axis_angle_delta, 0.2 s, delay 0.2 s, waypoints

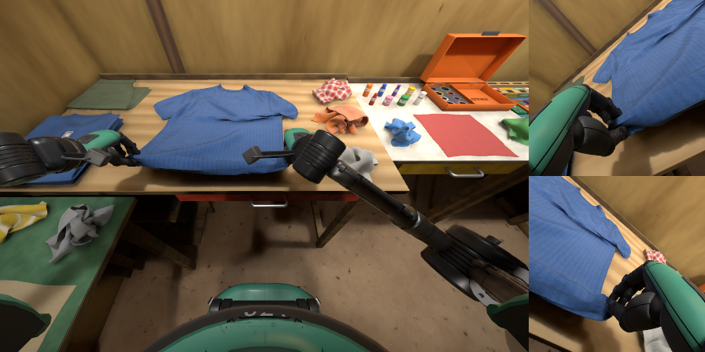R 464 -67 918, 23 -1 -97, 97 0 23, 0, tips 17 47 121, 20 59 126, 4 56 125, -13 52 122, -28 53 110. L 459 361 916, 22 0 -97, -97 1 -22, 2, tips 18 -44 122, 22 -61 126, 5 -60 126, -13 -52 122, -28 -54 109. Base. Head 0 46. Camera 137 0 1278, 60 0 -80, 0 -100 0

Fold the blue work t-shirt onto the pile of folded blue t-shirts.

right position: -1.0 0.3 -1.6; rotation: 0.00 1.00 0.00 2.0; thumb: 0.2 2.2 -1.2; index: 0.0 -2.0 -0.8; middle: 0.1 -0.9 -0.4; ring: 0.0 0.1 0.0; little: 0.0 0.1 0.0
left position: -0.9 0.4 -1.6; rotation: 0.00 1.00 0.00 2.0; gripper: 0.0; thumb: 0.1 -2.6 -1.4; index: -0.2 2.2 -0.9; middle: 0.0 1.2 -0.5; ring: 0.0 0.0 0.0; little: 0.0 -0.1 0.0
base: 0.0 0.0 0.0
head: 0.0 -0.1
